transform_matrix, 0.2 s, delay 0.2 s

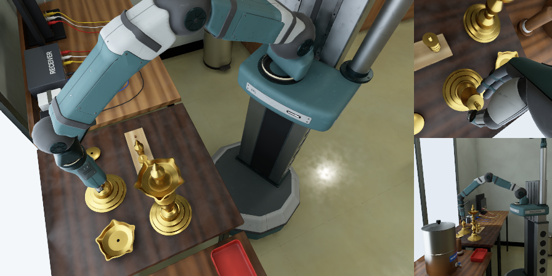R 607 -249 164, -5 -60 -80, 7 79 -60, 34, tips 14 22 124, 21 71 126, 4 71 125. Base. Camera 670 218 855, -43 -35 -83, -64 77 1
matrix: -0.997 0.068 -0.045 0.607 0.082 0.795 -0.601 -0.249 -0.005 -0.603 -0.798 0.164; gripper: 0.034; thumb: 0.014 0.022 0.124; index: 0.021 0.071 0.126; middle: 0.004 0.071 0.125
base: 0.000 0.000 0.000

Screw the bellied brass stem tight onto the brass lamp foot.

matrix: -0.657 -0.601 0.455 0.600 -0.753 0.525 -0.396 -0.253 -0.001 -0.603 -0.798 0.164; gripper: 0.024; thumb: 0.015 0.029 0.123; index: 0.021 0.065 0.125; middle: 0.004 0.069 0.125
